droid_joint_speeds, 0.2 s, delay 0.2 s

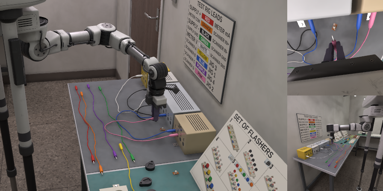R joints -11 88 99 99 -86 -81 -76, 645 -319 74, 1 0 -100, -22 -98 0, 10. Torso joints 674. Base. Camera -253 -1430 946, 53 71 -47, 82 -58 5

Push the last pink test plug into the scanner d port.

[0.09, -0.06, 0.00, -0.25, 0.00, 0.01, 0.23, 1.00, 0.000, 0.000, 0.000, 0.00]
